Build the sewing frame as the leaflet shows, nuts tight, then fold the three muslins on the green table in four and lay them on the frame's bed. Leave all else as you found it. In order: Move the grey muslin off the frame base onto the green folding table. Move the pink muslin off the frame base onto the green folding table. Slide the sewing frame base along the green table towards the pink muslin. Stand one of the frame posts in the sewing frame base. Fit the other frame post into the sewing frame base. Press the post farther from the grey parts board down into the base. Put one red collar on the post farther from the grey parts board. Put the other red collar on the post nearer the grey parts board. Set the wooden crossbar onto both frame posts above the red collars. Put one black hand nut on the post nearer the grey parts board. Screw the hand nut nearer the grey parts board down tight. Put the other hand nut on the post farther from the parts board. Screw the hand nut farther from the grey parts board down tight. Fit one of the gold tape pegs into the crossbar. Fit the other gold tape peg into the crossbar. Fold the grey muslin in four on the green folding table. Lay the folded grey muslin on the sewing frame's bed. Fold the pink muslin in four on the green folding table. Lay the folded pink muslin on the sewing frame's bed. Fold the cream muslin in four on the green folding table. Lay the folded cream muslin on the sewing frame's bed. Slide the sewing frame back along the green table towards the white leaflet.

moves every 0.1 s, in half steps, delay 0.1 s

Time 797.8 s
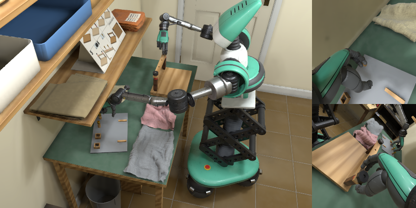C543 R519778690501600499491499400044t515517625i524576625m506577625r490540566l479539560e594758718 L432806566500600500587500450047t515484625i523423625m506422625r490460566l479461560e528740517

Rt500505500i500495500m500495500
Rt500504500i500495500m500495500
Rt500504500i500495500m500495500
Rt500504500i500495500m500495500
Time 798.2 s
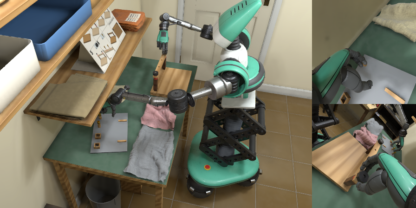C543 R519778690501600499491499400033t515522625i524570625m506571625r490540566l479539560e594758718 L432806566500600500587500450047t515484625i523423625m506422625r490460566l479461560e528740517

Rt500505500i500495500m500501500
Rt499500500i500495500m500501500
Rt500504499i499499500m500497499
Rt500508498i499497499m500494499r500500498l500500498
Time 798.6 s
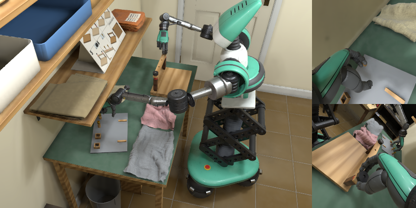C543 R519778690501600499491499400031t515523625i524566626m506571626r490540566l479539560e594758718 L432806566500600500587500450047t515484625i523423625m506422625r490460566l479461560e528740517

Rt501509498r500500497l501500497
Rm500496499
Rr500500497l501501497
Rr500500497
Ri499496499l500500498
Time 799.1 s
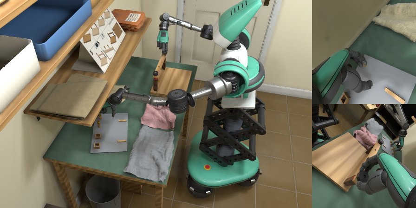C543 R519778690501600499491499400029t515524624i524566626m506570626r490540562l479540556e594758718 L432806566500600500587500450047t515484625i523423625m506422625r490460566l479461560e528740517

Rm500495499r500500497l500500498
R500500500500508500500l500500498
R500500500500524500500t501509498m500495498r500501497l500501498e526494512
R500500500500538500500l500501498
R502500500500542500500r500501498
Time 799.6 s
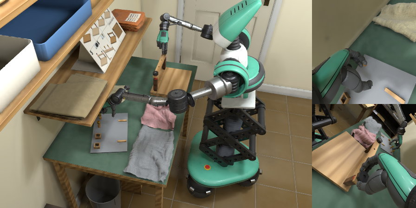C543 R518778690501600499484499401029t515524624i523566625m506570626r490540559l479540553e596758719 L432806565500600500587500450047t515485625i523423625m506422625r490460566l479461560e528740518

R502500502500542500500t501510498i500495499m500494498r500501498l500501498
R500500502500540500500
R500500502500540500500t502510498r499501499
R500500502500542500500r499501499
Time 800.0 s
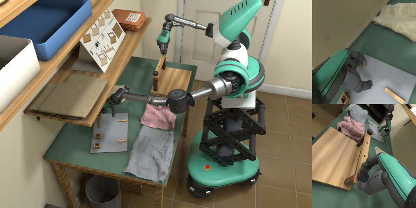C543 R518778690501600499456500410028t515525624i524566626m507570625r490542556l478541551e604757722 L432806565500600500587500450047t515484625i523423625m506422625r490460566l479461560e528740518

R500500502500542500500
R500500502500542500500
R502500502500542500500
R502500502500540500500
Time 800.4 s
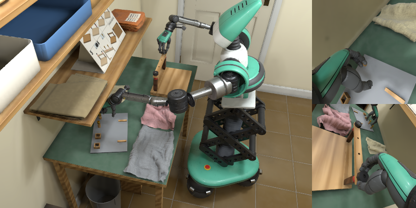C543 R518778690501600499432500427028t515525624i524567626m507570625r490542556l478542551e610755724 L432806565500600500587500450047t515484625i523423625m506422625r490460566l479461560e528740518

R500500502500540500500
R500500502500542500500
R501500504500542500500
R501500504500542500500
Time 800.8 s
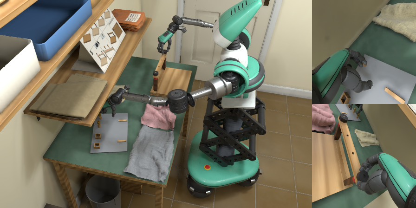C543 R518778690500600499414500450028t516525624i524567626m507570625r490543556l478542551e616752725 L432806565500600500587500450047t515484625i523423625m506422625r490460566l479461560e528740518

R501500504500542500500
R502500502500542500500
R502500502500542500500
R501500504502540500500
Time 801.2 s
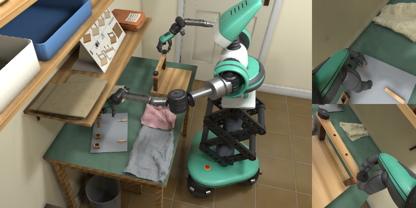C543 R518778690499600499403499477028t516525624i524567626m507570625r490543556l478542551e618751726 L432806565500600500587500450047t515484625i523423625m506422625r490460566l479461560e528740518

R501500504502540498500
R501500504500542498500
R501500504500542500500
R501500504502542500500
